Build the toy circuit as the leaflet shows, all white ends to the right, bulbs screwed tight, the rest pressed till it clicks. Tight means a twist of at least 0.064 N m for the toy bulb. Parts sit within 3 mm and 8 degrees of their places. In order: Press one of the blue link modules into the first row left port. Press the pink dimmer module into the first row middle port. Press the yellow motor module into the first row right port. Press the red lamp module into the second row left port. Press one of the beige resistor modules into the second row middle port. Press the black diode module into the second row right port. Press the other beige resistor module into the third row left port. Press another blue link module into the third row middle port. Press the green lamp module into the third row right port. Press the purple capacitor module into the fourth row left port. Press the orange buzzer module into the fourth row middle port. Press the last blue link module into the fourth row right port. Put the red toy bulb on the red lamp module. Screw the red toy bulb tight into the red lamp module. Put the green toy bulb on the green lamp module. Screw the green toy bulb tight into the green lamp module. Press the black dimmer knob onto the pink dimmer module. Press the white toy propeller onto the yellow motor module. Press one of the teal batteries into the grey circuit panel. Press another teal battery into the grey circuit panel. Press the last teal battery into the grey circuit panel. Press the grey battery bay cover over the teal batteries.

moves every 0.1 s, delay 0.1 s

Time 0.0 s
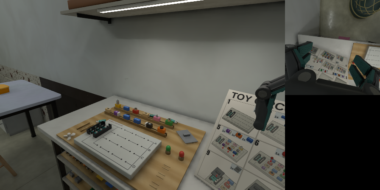C521 R556529284500600500429500570112e459414241

hold
B500500504
B500500513
B500500525
R499500503 B500500538
B500500549
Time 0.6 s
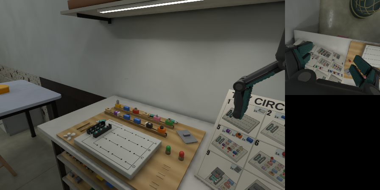C521 R553529296500600500425500566112e459414245

R499499502 B500500559
R499499501 B500500566
B500500572
R498500501 B500500574
B500500575
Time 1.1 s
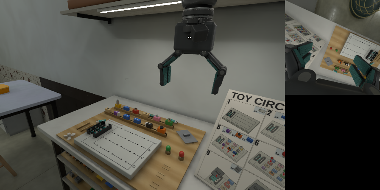C521 R528529344500600500411500546112e450414271

R499499500 B500500574
B500500570
B500500564
B500500555
R501500499 B500500545
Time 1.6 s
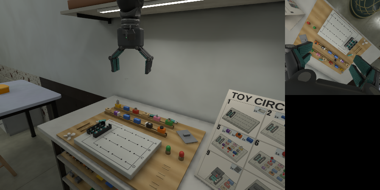C521 R488529387500600499402500522112e432414297

B500500534
R501499498 B500500521
R501499498 B500500509
R502499498
hold
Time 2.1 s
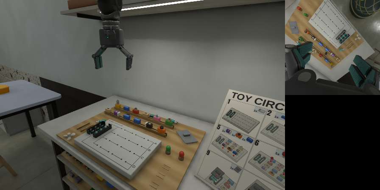C521 R473528399500600499401501513112e423414305

hold
hold
hold
hold
R498507497500503500460
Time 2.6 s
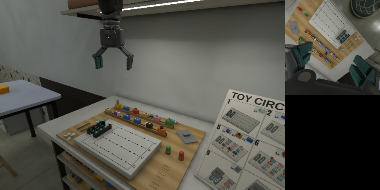C521 R474528399500600500401500513112e423414305

R496516494500506500460
R494524492500509500460
R493531489500512500460
R491537486500514500470
R490541485500515500500
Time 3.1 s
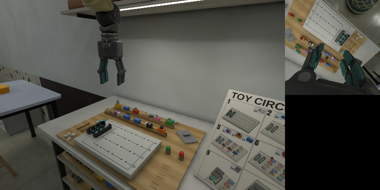C521 R471541394500600500404500529057e421415308

R490542485500515500500
R490541486500515500500
R492534488500513500500
R494525491501509500500
R496517494501506500500
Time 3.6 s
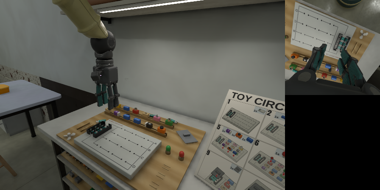C521 R467562387500600500415500553046e417420315

R497510496500504500500
R498504498
hold
R500500500
hold
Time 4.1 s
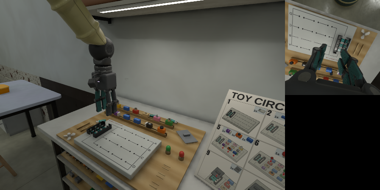C521 R466566385500600500418500557046e417422316

hold
hold
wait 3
R499499500
hold
hold
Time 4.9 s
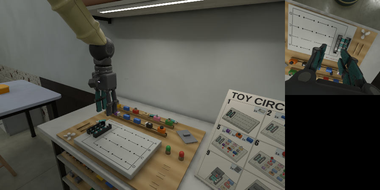C521 R466566385500600500418500557046e417422317

R499500500
hold
R500500502e496503504
R503504513e497510511
R506508526499500499500e502518518
R510513538e507526525
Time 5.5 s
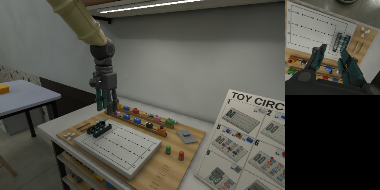C521 R466567389500600500418500557046e416424319

R513516546e509532529
R514517550e511536529
R513516550e512538528
R513516550e512540526
R513516549e512542525
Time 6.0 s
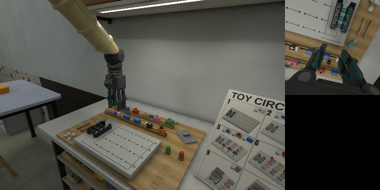C521 R472576415501600498418501557046e420442334

R513517550e514545524
R513517549e515547522
R511515540e513542517
R508511531e510534512
R505506520e507523508
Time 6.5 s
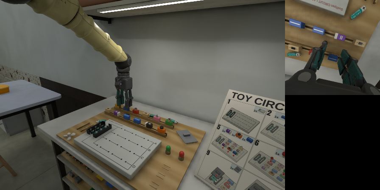C521 R478585440501600498418502557046e427467347

R503503511e504513504
R502501505e502505501
R501501502e501502500
hold
hold
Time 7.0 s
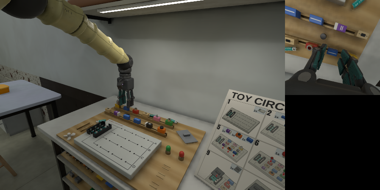C521 R479586445501600499418501557046e429474350

R499499500
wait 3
R500504500
R501508500
R501511500
R500511500
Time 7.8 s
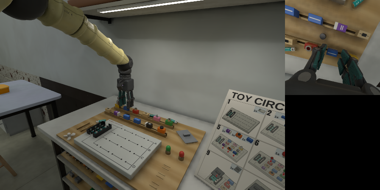C521 R479588445501600499418501557046e429476350

R499508499
R499504499
R499502500
hold
R500500500500500500478
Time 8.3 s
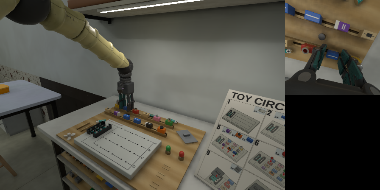C521 R479592445501600499418501557046e430478351

hold
hold
hold
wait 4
R499498500
R499496500
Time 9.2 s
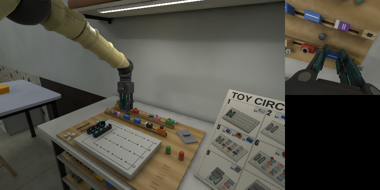C521 R479592445501600499418501557033e430478351

R500492500
R500488499
R500484496
R499480490
R499480479
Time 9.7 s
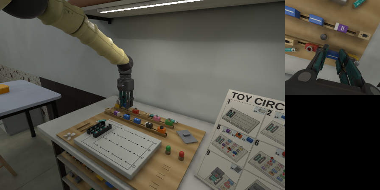C521 R479586444501600500418501557033e429474349

R499485464
R500490455e493459482
R500494452e494463482
R498498452e497467482
R499502451e500471482
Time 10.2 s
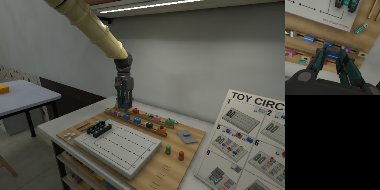C521 R480581422501600500418501557033e427454341

R500503451e502474482
R500505451e503477483
R500506457e504482485
R499506466e504487489
R499506477e503493493
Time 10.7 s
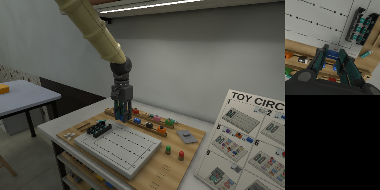C521 R481583397501600500418501557033e428440331

R500505486e502497497
R500504493e501499499
R500501498e501500500
hold
hold
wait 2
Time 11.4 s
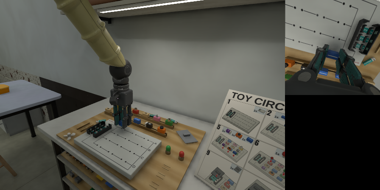C521 R481585392501600499418501557033e430438329

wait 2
R500501499
R500503499
R500504500
R500504500
R500504500
R499504500
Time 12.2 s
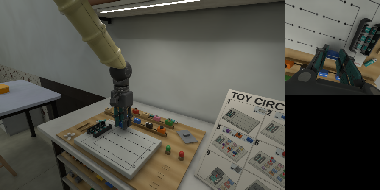C521 R481587392501600499418501557033e430439329

hold
hold
hold
R499503499
R499506499
R499508500
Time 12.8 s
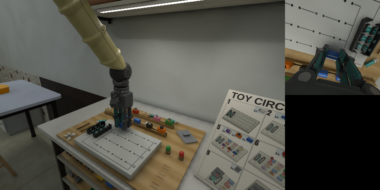C521 R481588392501600500418501557033e431440330

R499508500
R499509499
R499509499
R499506500
hold
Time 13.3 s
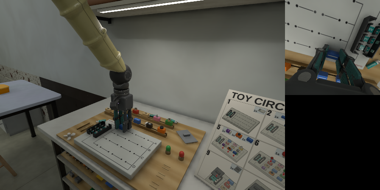C521 R481590392501600500418501557033e431441331

R499506499
hold
R499506500
hold
R499505499
R500503499
R500501499
R500499500
R500498500
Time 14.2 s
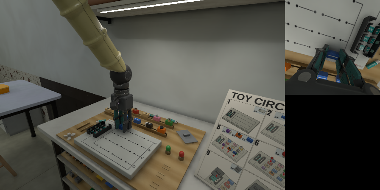C521 R481590392501600499418501557033e431441331

hold
hold
R500499500500500500514
R500500500500500500513
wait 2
R499500499
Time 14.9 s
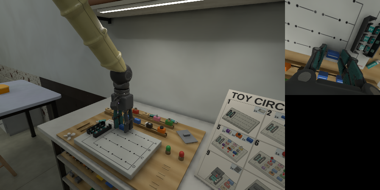C521 R481590392501600499418501557046e432441331

hold
R499497500
R500494500
R500489500
R500484500
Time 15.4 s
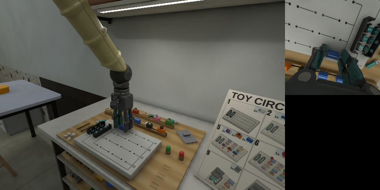C521 R481589392501600499418501557046e431440330

R501476501
R504470502
R513463508e496488491
R524462514e503494494
R536473520e515506500
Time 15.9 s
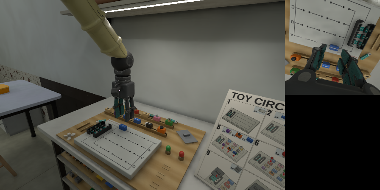C521 R484575393501600500418501557046e429434325

R544487524e524518507
R547501526e529528512
R547510525e532535514
R544518524e532540515
R540524523e530542515
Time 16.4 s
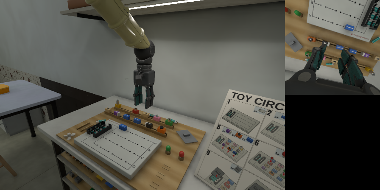C521 R506569407500600499418501557046e442445330

R531527518e524538512
R520525511e517530509
R510518506
R503511502
R499505500
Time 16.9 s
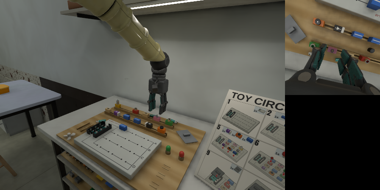C521 R521581416500600498418501557046e453463336

R499502500
hold
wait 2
R499500500
hold
R499503500
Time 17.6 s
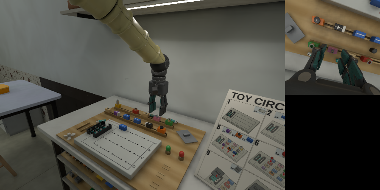C521 R521583416501600499418501557046e454464337

R500510499
R500515498
R500516499
R500512500
R500508500
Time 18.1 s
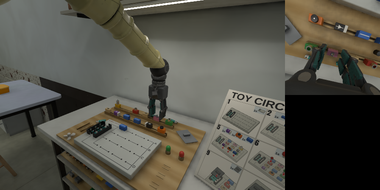C521 R521589416501600499418501557046e454467338

R499506499
R499504499
hold
R500500500
R499500500500500500478
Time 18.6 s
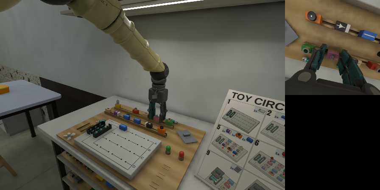C521 R521592416501600499418501557046e455469338

hold
hold
R500499500
hold
hold
hold
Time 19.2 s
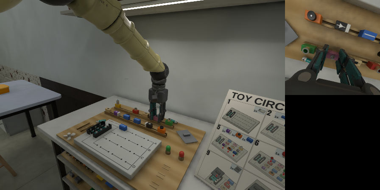C521 R521592416501600499418501557033e455469339

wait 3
R499498500
R499495500
R499491499
R499488499
R497484497
R494480493
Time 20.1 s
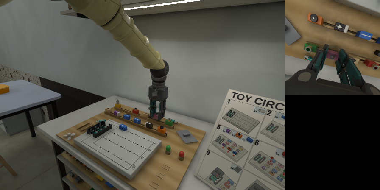C521 R521588415501600499418501557033e455467338

R486480485
R475484474
R468490466
R467496463e479466487
R467501464e480471489
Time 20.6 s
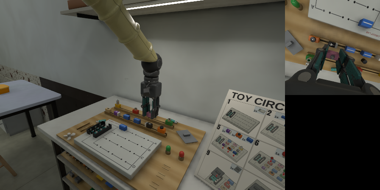C521 R510580402501600500418501557033e448450331

R467505465e483475489
R470507468e486480490
R476507474
R484506482
R491505490
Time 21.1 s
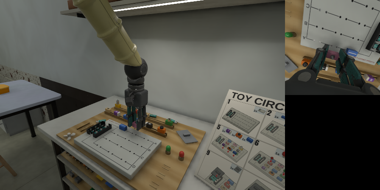C521 R496584385501600500418501557033e440438325

R495504495
hold
R499501500
hold
hold
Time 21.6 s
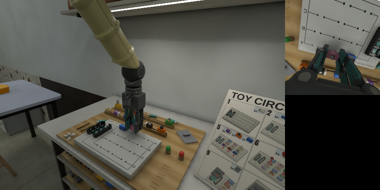C521 R494585383500600499418501557033e439437325

hold
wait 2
R499501499
R499502499
R499503499
R499504500
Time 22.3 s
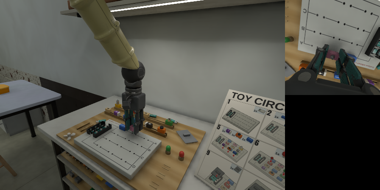C521 R494586383500600499418501557033e439437325

R500506500
R500508500
R499509500
R499510500
R500509500
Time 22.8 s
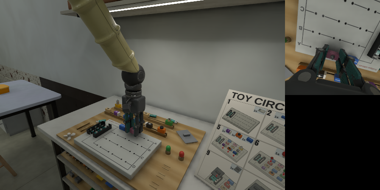C521 R494589383501600499418501557033e440439326

R500509500
R499507500
hold
R500503500
R499501500
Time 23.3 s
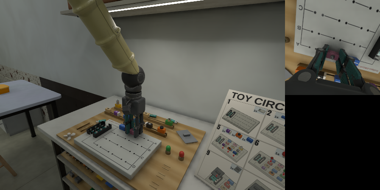C521 R494590383501600499418501557033e441440327

R499499500
R499498500
hold
hold
R499499500500500500515
R499500500500500500513
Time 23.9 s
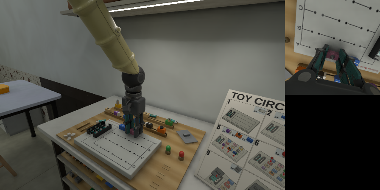C521 R494590383501600499418501557033e441439326

hold
R500500499
hold
hold
R500497500
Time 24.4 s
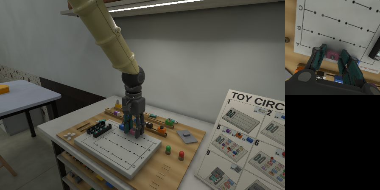C521 R494590383500600499418501557046e441439326

R500494500
R499489500
R499484501
R498477504
R496473510
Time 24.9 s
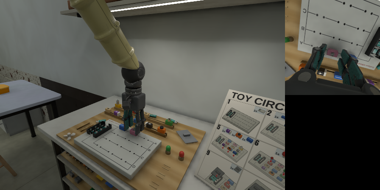C521 R494584383500600499418501557046e440437325

R491472524
R487473537
R484480545
R482487548e481514519
R482493549e482519521
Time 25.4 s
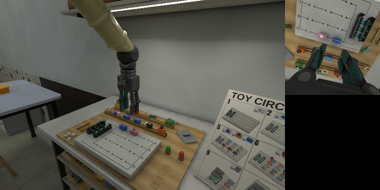C521 R487571400501600499418501557046e431435326

R483496549
R483499549
R482500550
R481503551
R482506550
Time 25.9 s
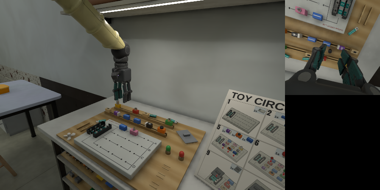C521 R476570427501600498418501557046e423448338

R483508549
R484510546
R487512538
R491513528
R495510517
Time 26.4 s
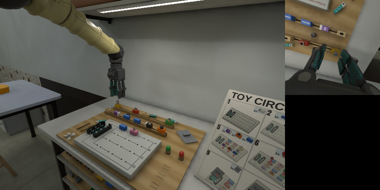C521 R466575451501600498418502557046e421469349

R496508509
R498504503
hold
R501500499
hold
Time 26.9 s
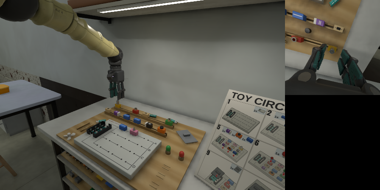C521 R465578455501600499418501557046e422476351

hold
hold
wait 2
R500510500
R500520500500501500500
R500525499
